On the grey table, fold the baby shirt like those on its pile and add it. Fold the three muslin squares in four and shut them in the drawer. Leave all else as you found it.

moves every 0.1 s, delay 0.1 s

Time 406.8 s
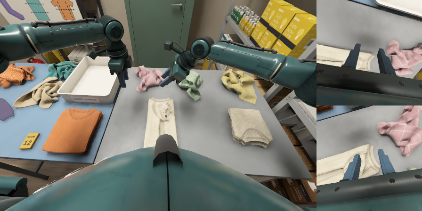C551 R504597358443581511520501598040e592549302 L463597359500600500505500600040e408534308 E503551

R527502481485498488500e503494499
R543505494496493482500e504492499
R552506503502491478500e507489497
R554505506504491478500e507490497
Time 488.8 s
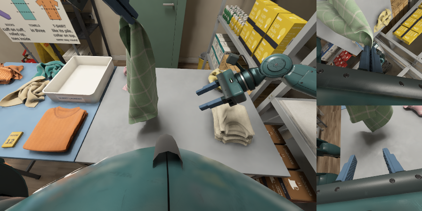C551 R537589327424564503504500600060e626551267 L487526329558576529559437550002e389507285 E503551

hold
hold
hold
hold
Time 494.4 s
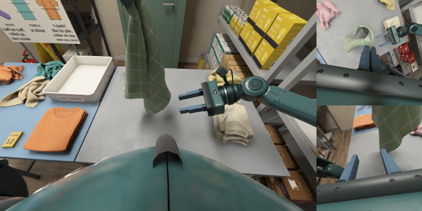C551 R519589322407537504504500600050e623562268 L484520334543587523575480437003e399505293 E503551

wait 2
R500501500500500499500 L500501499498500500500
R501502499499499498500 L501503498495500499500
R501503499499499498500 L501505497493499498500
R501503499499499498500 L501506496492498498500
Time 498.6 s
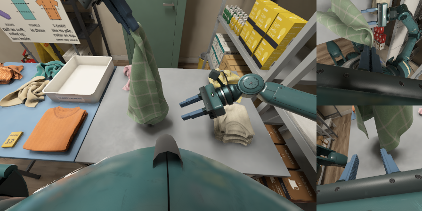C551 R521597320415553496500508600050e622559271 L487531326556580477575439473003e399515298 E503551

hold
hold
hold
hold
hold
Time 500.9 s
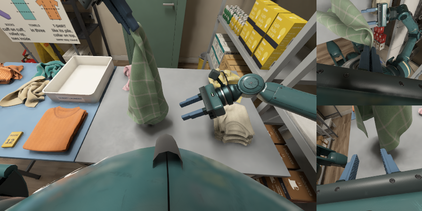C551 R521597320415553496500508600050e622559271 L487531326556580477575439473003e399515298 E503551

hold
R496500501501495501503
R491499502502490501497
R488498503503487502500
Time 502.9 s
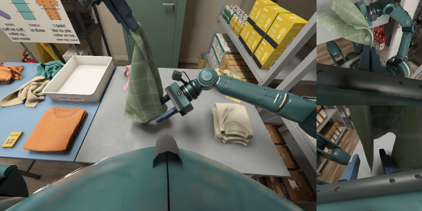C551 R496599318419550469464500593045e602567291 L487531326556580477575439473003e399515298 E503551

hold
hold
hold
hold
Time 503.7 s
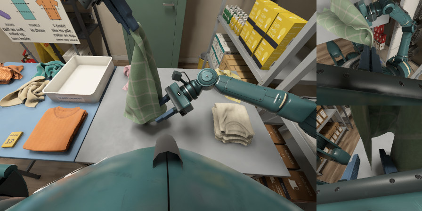C551 R496599318419550469464500593045e602567291 L487531326556580477575439473003e399515298 E503551

hold
hold
hold
hold
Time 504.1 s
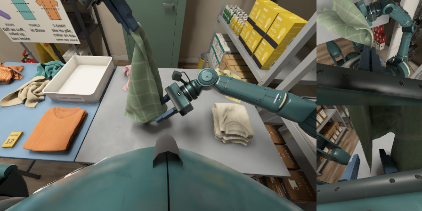C551 R496599318419550469464500593045e602567291 L487531326556580477575439473003e399515298 E503551

hold
hold
hold
hold
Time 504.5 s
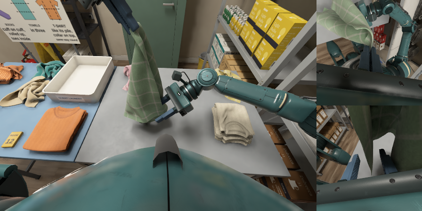C551 R496599318419550469464500593045e602567291 L487531326556580477575439473003e399515298 E503551

hold
hold
hold
hold
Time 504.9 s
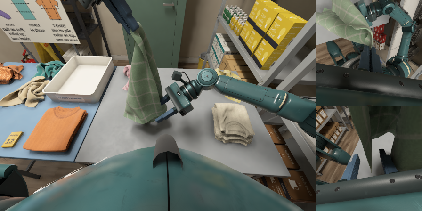C551 R496599318419550469464500593045e602567291 L487531326556580477575439473003e399515298 E503551

hold
hold
R500500500500500500488
hold
hold
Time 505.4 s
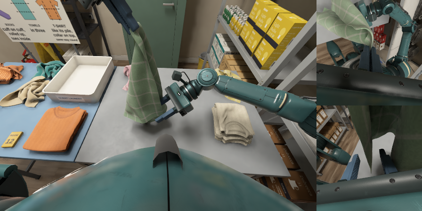C551 R496599318419550469464500593036e602567291 L487531326556580477575439473003e399515298 E503551

hold
R500500500500500500489
hold
hold
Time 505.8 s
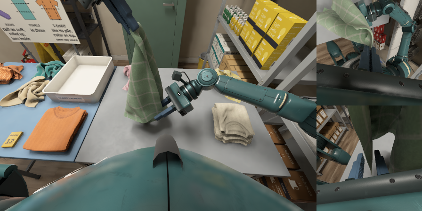C551 R496599318419550469464500593022e602567291 L487531326556580477575439473003e399515298 E503551

hold
R500500500500500500489
hold
hold
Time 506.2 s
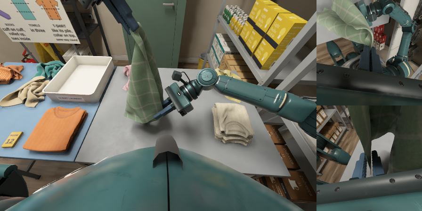C551 R496599318419550469464500593011e602567291 L487531326556580477575439473003e399515298 E503551

hold
R500500500500500500494
R500500500500500500489
hold
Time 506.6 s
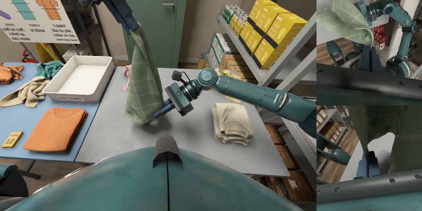C551 R496599318419550469464500593002e602567291 L487531326556580477575439473003e399515298 E503551

hold
hold
hold
hold
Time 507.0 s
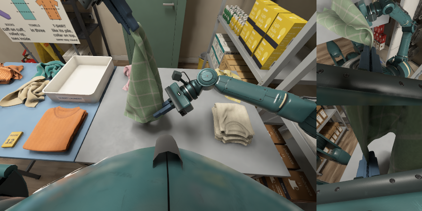C551 R496599318419550469464500593002e602567291 L487531326556580477575439473003e399515298 E503551

hold
hold
hold
R502496502500501498500 L496498502498497500500
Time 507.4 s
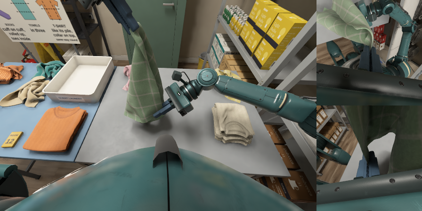C551 R496599318419550469464500593002e602567291 L487531326556580477575439473003e399515298 E503551

R503491504501502495500 L491497504497494501500
R504487505502503493500 L487495505496491501500
R504485505502503493500 L485494506496490501500
R505484507502503492500 L484494506495489501500
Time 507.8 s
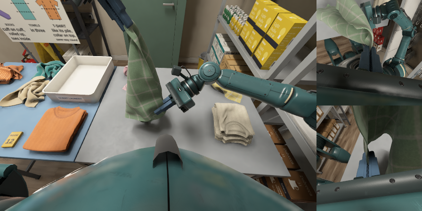C551 R498594320423558474468501595002e603561293 L482529328558579479578439485003e396515296 E503551

R505484507502502491500 L483494507494488501500e491496491
R505484507502503491500 L483494507494488502500
R505484507502503491500 L483494507495488502500
R506483508503503491500 L482495507495488502500
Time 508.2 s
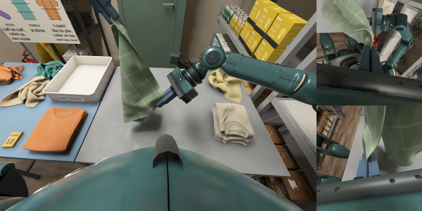C551 R500587323430568479472501596002e603552295 L474526331559579483580441504002e393514293 E503551

R506483508503503490500e498475506 L481495508494487501500
R505483508502504490500e495475507 L481496508494486501500
R504483508502504490500e493477507 L481496508494486502500
R504483509503504490500e493477506 L482498508494486502500
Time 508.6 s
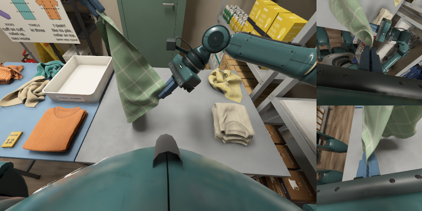C551 R502579326440578485478502597002e601542298 L466524335561579488578443526002e390513289 E503551

R505484509503503490500 L483500507494487502500
R504484508503503490500 L483501507494487501500
R504484508503504490500 L483502507494486501500
R503484509503504490500 L483502508494486502500
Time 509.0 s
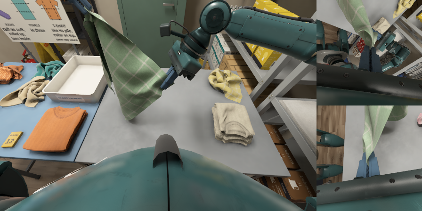C551 R504572330451587492483500599002e597533300 L459525338561579493572448546002e386514286 E503551

R503486509502503490500 L484503507494487502500e495498493
R502486509502503490500 L485505507494487501500e495498494
R501486508503504491500 L485506507494487501500
R501486508503504490500 L485508507494487502500
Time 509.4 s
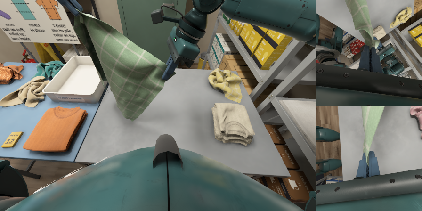C551 R505566334464593497488499599002e591525302 L452527341561580498562455564002e384515283 E503551

R501487509503504490500 L486509507494486502500
R500488509503504490500 L487510507494486502500
R500488509503503490500 L486511506494487501500
R499488510503503490500 L487513507494487501500
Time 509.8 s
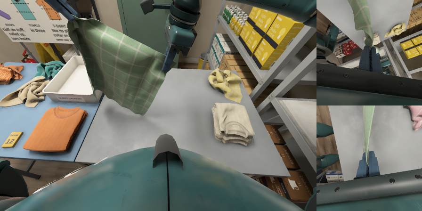C551 R505561337478598502492496600002e584518304 L446531344559581502549463579002e382516281 E503551

R499488510503504490500 L488514507493486502500
R498489509503504490500 L488514507493486502500
R498489509503504491500 L488515506494486502500e496501494
R497490509503503491500 L490515506495487501500
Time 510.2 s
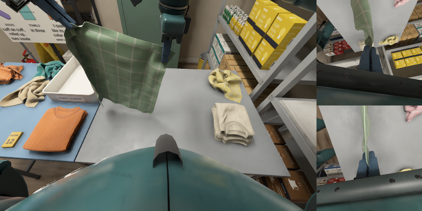C551 R504556341493599507497493600002e575512304 L441537346556583506532472591002e380518279 E503551

R497491509503503491500 L491514506495488501500
R497491509503503491500e477487499 L491515506494488502500
R496492509502504491500e476488498 L491516506494488502500
R496492508502503492500 L492515505495488501500
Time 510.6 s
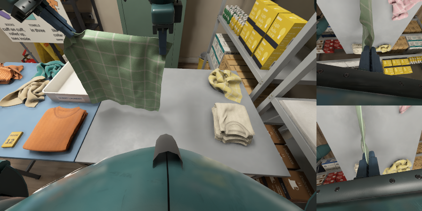C551 R503552345507599510501490599002e565507304 L437544349553584509516480597002e379519278 E503551

R496493507502503492500 L493514505495489501500
R497494506502502493500 L494512504496491501500
R497495505502502495500 L495510504497493501500
L497505502498495501500
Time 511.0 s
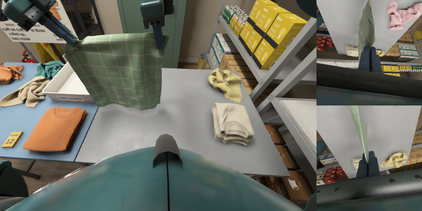C551 R501549348518598513503487599002e556505304 L434549351551586511501487599002e379520278 E503551

R500499501501501499500
hold
L500500500
hold
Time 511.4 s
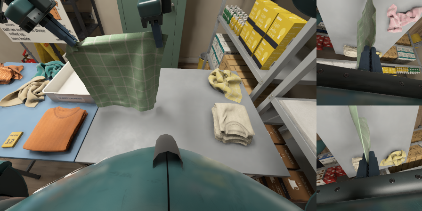C551 R501549348518597513503486599002e556505303 L434549351550586511500487599002e378520278 E503551

hold
hold
hold
hold
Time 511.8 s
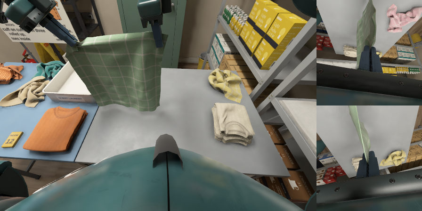C551 R501549348518597513503486599002e556505303 L434549351550586511500487599002e378520278 E503551

hold
hold
hold
hold
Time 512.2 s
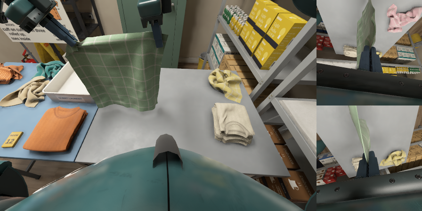C551 R501549348518597513503486599002e556505303 L434549351550586511501487599002e378520278 E503551

hold
hold
hold
hold
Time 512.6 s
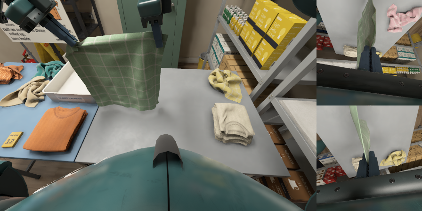C551 R501549348518597513503486599002e556505303 L434549351550586511501487599002e378520278 E503551

hold
hold
hold
hold
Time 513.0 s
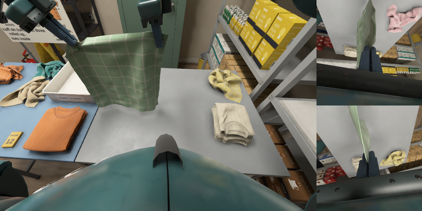C551 R501549348518597513503486599002e556505303 L434549351550586511501487599002e378520278 E503551

hold
hold
R502502497499500501500 L501503496500500501500
R503505493499500502500 L502505492499500502500
R504508489498500502500 L503507489498500502500
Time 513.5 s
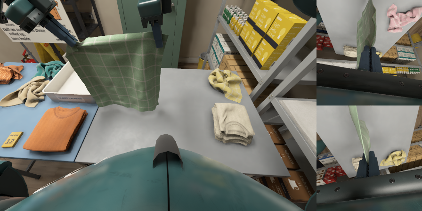C551 R502550347517598512503487599002e558505304 L435550350550586511501487599002e378521277 E503551

R505509487498500502500 L503508488498501502500
R505510486498500503500 L502510487497501503500
R504510485497500503500 L502511485497500503500
R504510485497500503500 L503511484497500503500
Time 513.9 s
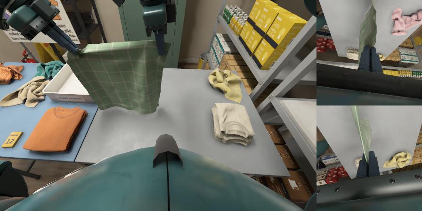C551 R504555341513599509503490599002e564507304 L436555344546588507502491600002e376522275 E503551

R503510484497501503500 L501511484497501503500
R502511483497501502500e511502500 L500511484497501503500e497501493
R501512483496500502500e509502500 L499512483497500502500e496501492
R501512482496500502500 L499512481496500502500
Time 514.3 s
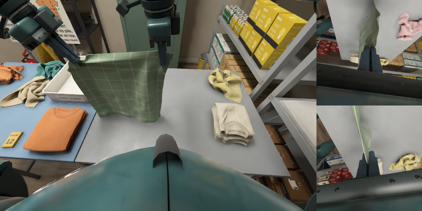C551 R504559334510599505504495600002e569508304 L437559337543590503503495600002e375523272 E503551

R501512481496500502500 L499513480496501502500
R500512480496500502500 L498513480496501502500
R500513479495501502500 L498514479496501502500
R500514478495501502500 L498514478495501503500
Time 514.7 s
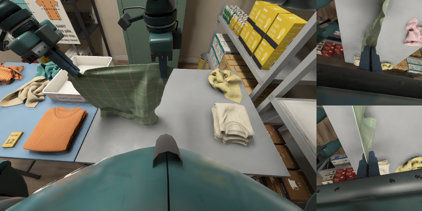C551 R504564326507600500504500600002e572511305 L437564329542591498504500600002e372526268 E503551

R500514478496500502500 L497514478495501503500
R500514478496500501500 L497514478496501502500
R500513478495501501500e505505500 L497514478496501502500
R500513479495501502500e506505500 L497514479496500503500
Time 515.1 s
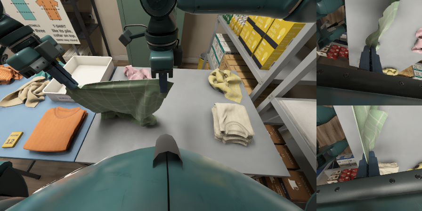C551 R504570317505600494504506600002e575514305 L436570320539592493506506600002e370529263 E503551

R500513479496500502500 L498514479496500503500
R501514479496500502500 L498514479496501502500
R500514479496500501500 L497514478495501502500
R500514479495500501500 L497514478495501502500
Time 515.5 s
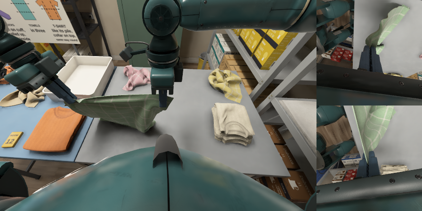C551 R504576308502599488505512599002e576517306 L436576311537592487506511599002e369532259 E503551

R500514477495500501500 L497515477495501502500
R500515476496500501500 L497516477496501502500
R500515477496500501500 L497515477496501502500
R500514478495500501500e502506501 L497515477496501502500
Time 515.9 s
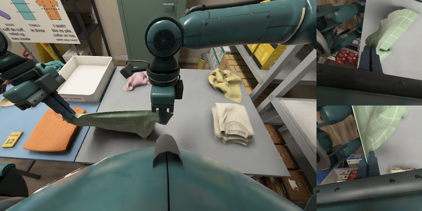C551 R503582298501598483504517598002e577521307 L435582301535592481507517598002e367535254 E503551

R501513479495501501500 L497514478495501502500
R500512480496501501500 L497513480496501502500
R500511483497500501500 L498512483497501502500
R501510486497500501500 L498510485497501501500
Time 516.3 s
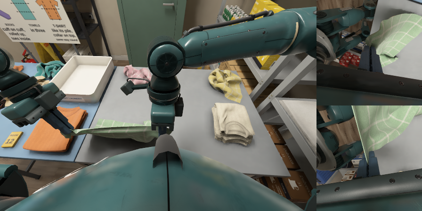C551 R503588289499597476504524597002e577524307 L435588292534591476508523597002e366538249 E503551

R501508488 L497507488497501501500
R501504493 L497504493
L498502498
R501500500499500500500
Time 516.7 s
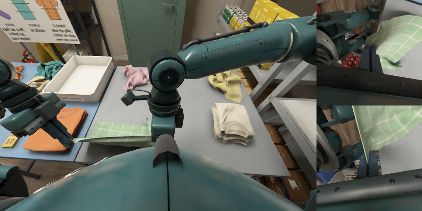C551 R502590285499597475505525597002e577525308 L435590288534590473509525596002e366539248 E503551

hold
hold
hold
hold
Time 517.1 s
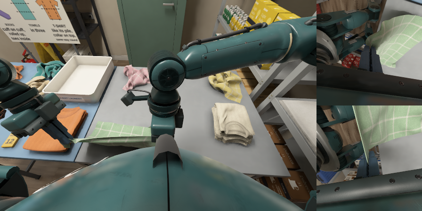C551 R502590285499597474504526596002e577526308 L435590289534590473509525596002e366539248 E503551

hold
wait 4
R501499502 L498499501
R501493507501500500500 L498493506501500501500
R502485514503500499500 L499486513502500501500
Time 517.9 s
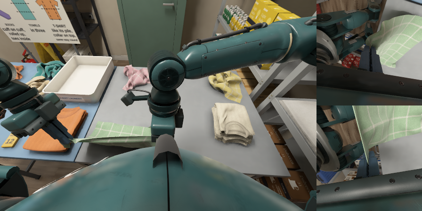C551 R502589287499597475505525597002e577525308 L435589289534590474509525597002e366538248 E503551

R502479519504499499500 L499480519503499500500
R502475522504499499500 L499476523504499500500
R502472524504500499500 L499473525505499500500
R502471526504500499500 L499471526504499500500e504486514
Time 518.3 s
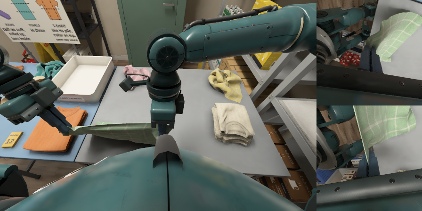C551 R503579295500598480504520598002e578520306 L435579298535591480508519598002e367535253 E503551

R503470529505500499500 L499470528505499500500
R503470529506500498500e498482495 L499471529505499500500
R502471530506500498500e497482495 L499472530505499500500
R502473530506500499500e496486496 L499474531505499500500
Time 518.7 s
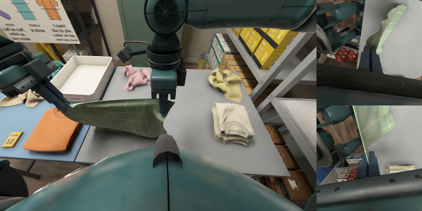C551 R503567307502599488505512599002e577513304 L435567310536592487506512599002e369529260 E503551

R502477530505500499500e495489497 L500478530505499500500
R503481530505500499500e495490497 L500481530506499500500
R502484530506500499500 L499485530506499500500
R502487531506500499500 L499488531506499500500
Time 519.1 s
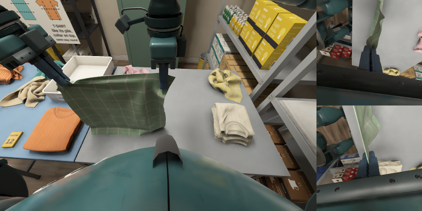C551 R504559318503600494505506600002e574509303 L436559321538592493505505600002e372524267 E503551

R503489533506500499500 L500490533506499501500
R503489535507500500500 L500490535506499501500
R503490537507500500500 L500490536506498501500e511488516
R502490537507499500500 L500491536506498500500e512489517
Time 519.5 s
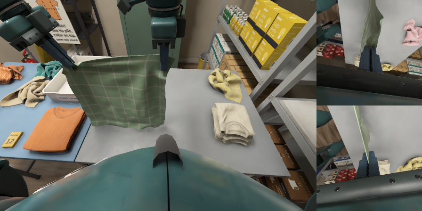C551 R505554334504600504505496600002e571508304 L436554337538593502504497600002e376520274 E503551

R502491537507499500500 L500492537506499500500e513491518
R503492536506500499500 L500493536506499500500e513493517
R503492535506500499500 L500493535506498501500e513494516
R502492533506500500500 L500493533506498501500e513494515
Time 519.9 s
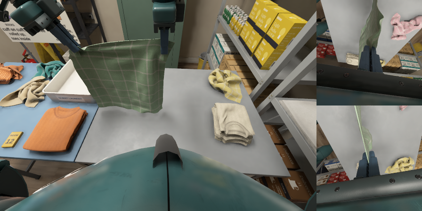C551 R505551347504599511504489599002e566508304 L437551350539592509502490599002e382517282 E503551

R503493530506500500500 L500494530506499501500e512495514
R503494527505500500500 L500495527505499500500e511496512
R502495523505500500500 L500496523504499500500
R501496519504500500500 L499497519504499501500
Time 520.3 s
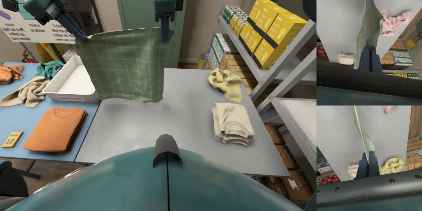C551 R506549359504598518504482598002e562508305 L438549362539591516501483598002e387515287 E503551

R502497512 L499498511
L499499504501499500500
L498500501
hold
